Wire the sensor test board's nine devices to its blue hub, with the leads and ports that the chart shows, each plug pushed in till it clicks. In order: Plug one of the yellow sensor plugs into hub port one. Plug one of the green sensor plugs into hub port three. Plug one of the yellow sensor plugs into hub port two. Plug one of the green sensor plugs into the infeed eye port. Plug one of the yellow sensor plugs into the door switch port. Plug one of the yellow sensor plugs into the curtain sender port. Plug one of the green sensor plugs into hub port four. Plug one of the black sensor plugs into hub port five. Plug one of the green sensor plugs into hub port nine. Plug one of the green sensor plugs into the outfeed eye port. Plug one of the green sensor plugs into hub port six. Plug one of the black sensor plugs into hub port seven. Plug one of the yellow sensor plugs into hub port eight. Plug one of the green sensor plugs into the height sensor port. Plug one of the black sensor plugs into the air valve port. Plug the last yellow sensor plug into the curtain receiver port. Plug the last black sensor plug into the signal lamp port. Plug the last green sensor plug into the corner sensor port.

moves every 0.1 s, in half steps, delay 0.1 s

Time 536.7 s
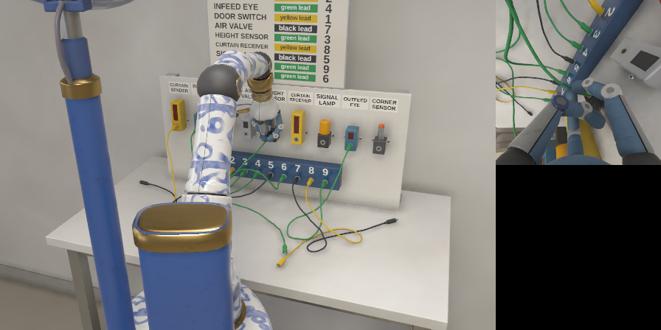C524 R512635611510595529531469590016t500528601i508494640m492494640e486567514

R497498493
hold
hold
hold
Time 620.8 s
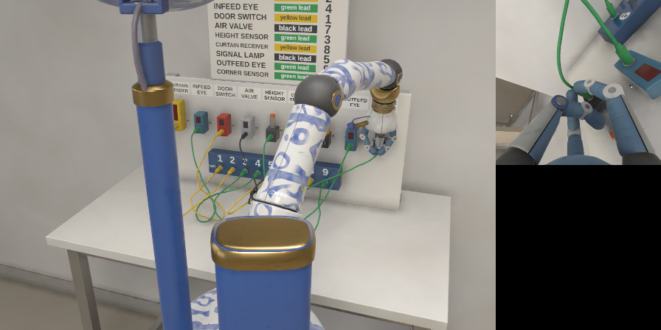C524 R590635582505595530514470594016t500528601i509495640m493492638e537571500

hold
Rm513508496
Rt500500501
hold
R501500506
R496500497
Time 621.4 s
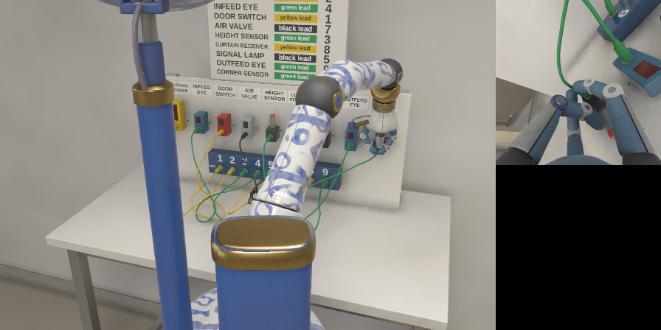C524 R590635583505595530514470594017t500528600i509494640m493492638e538572500

R494500487
R494500487
hold
hold
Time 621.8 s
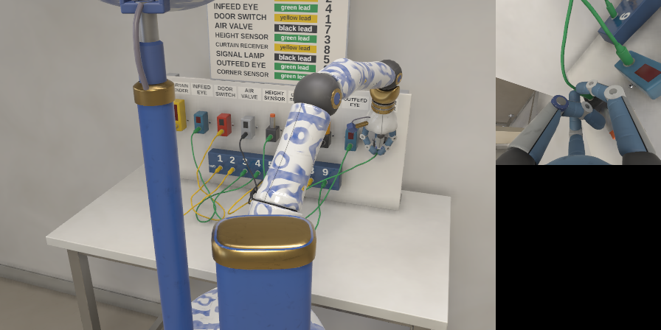C524 R590635582505595531514469594013t500528600i508501642m492498641e536569498

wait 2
Ri506504500m493504502
Ri507504499m493504499
R500498500t500500501
Rt500500502i509505501m492505501
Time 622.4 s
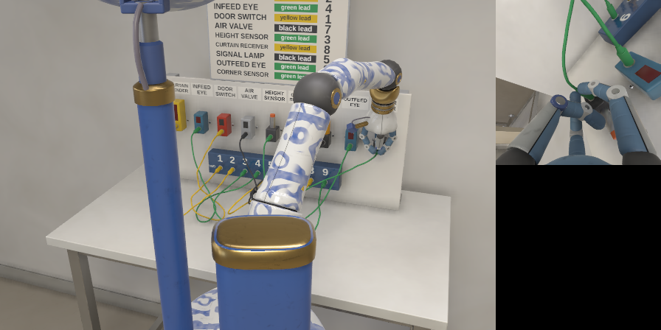C524 R589635581505595530514469594017t500528600i511503641m489500642e536569498

Ri506505504m493507504
Ri502503504m497506504
Rt500500498i498501503m500504504
Rt500500497i498501502
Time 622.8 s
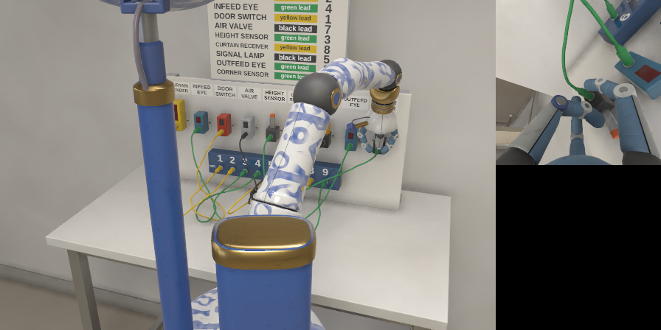C524 R589635581505595530514469594029t500528602i519509644m482507644e536569498

Ri499501502m501501502
hold
Rt500500501
hold
Rt500500502
R499494496
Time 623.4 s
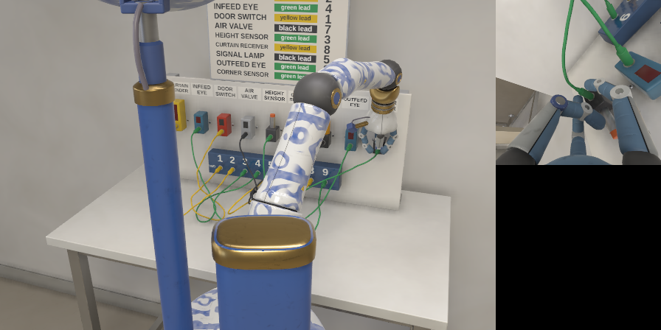C524 R589635581505595530514469594028t500528600i517510647m483509647e536569498

R496488489t500500502
R492480476500502500500
R487476461500504500500
R479472439500508500500
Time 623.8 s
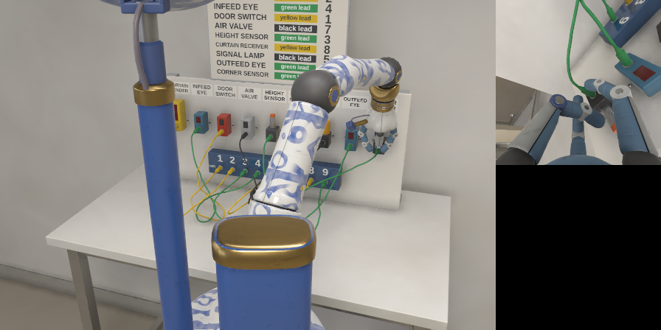C524 R588632578505595531515469594028t500528602i517510647m483509647e535567496

R470474419500510502500
R464478400498514502500
R464484391498516502500
R464488400498514502500
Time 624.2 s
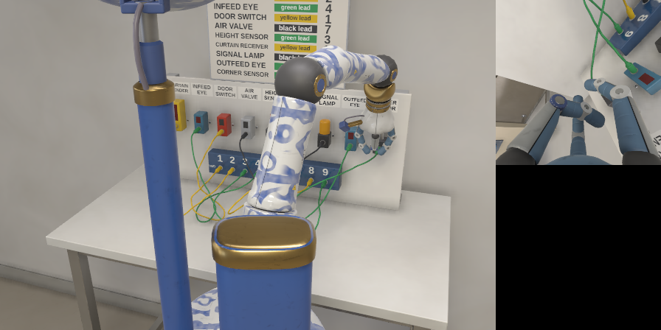C524 R582627560508595530523469592028t500528603i517510647m483509647e527558482

R471490415496512501500
R481494439496510501500
R487496461498508502500
R494498480
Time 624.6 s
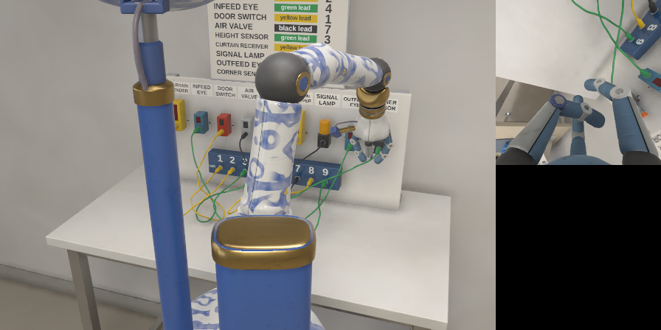C524 R576625545510595529531469590028t500528602i517510647m483509647e518552467

R497498493498502500500
R500500500
hold
hold
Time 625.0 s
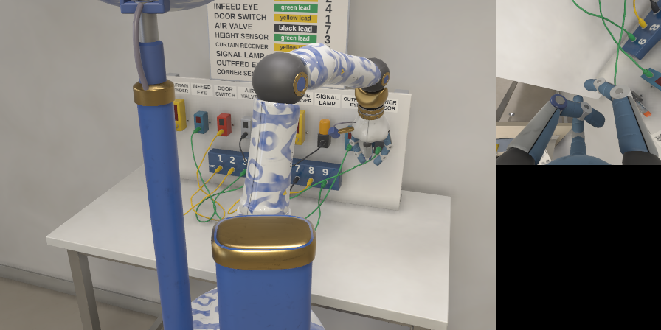C524 R576625543510595528532470590028t500528603i517510647m483509647e516552464

hold
hold
hold
hold
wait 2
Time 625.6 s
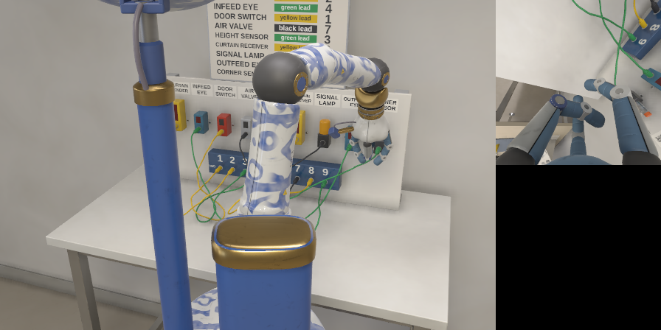C524 R576625543510595528532470590028t500528602i517510647m483509647e517552465

hold
hold
hold
hold
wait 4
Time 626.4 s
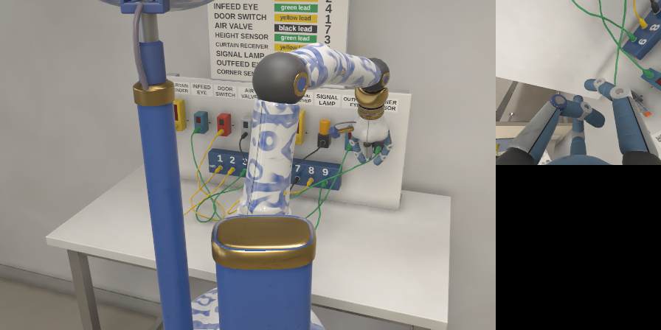C524 R576625543510595528532470590028t500528603i517510647m483509647e517552465

hold
hold
hold
hold
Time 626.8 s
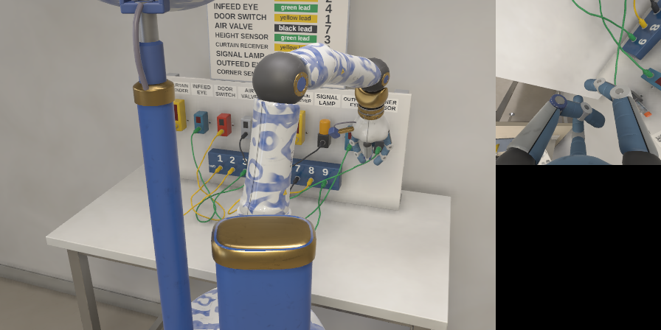C524 R576625543510595528532470590028t500528602i517510647m483509647e517552465

done
